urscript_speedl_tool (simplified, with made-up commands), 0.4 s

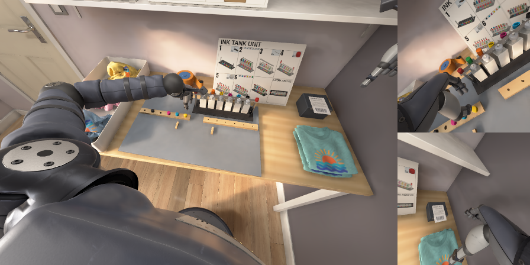R 527 276 390, 0 100 0, 81 0 58, 96, tips 15 -12 123, 21 106 124, 4 106 125, -13 107 122, -28 104 102. L -52 520 514, 0 100 1, -19 1 -98, 29, tips 15 -25 124, 23 -69 126, 6 -69 125, -10 -40 66, -21 -39 60. Base. Head 27 56. Camera 619, 0 83 56, 100 0 0

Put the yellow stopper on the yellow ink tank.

right: speedl(in_tool([0.000, 0.000, 0.000, 0.00, 0.00, 0.00]), a=5)
right: rq_move(0)
right: set_thumb([0.000, 0.000, 0.000])
right: set_index([0.000, 0.000, 0.000])
right: set_middle([0.000, 0.000, 0.000])
right: set_ring([0.000, 0.000, 0.000])
right: set_little([0.000, 0.000, 0.000])
left: speedl(in_tool([-0.033, 0.029, 0.125, 0.00, 0.00, 0.00]), a=5)
left: rq_move(178)
left: set_thumb([0.000, 0.000, 0.000])
left: set_index([0.000, 0.000, 0.000])
left: set_middle([0.000, 0.000, 0.000])
left: set_ring([0.000, 0.000, 0.000])
left: set_little([0.000, 0.000, 0.000])
set_base([0.000, 0.000, 0.000])
set_head([0.00, 0.00])
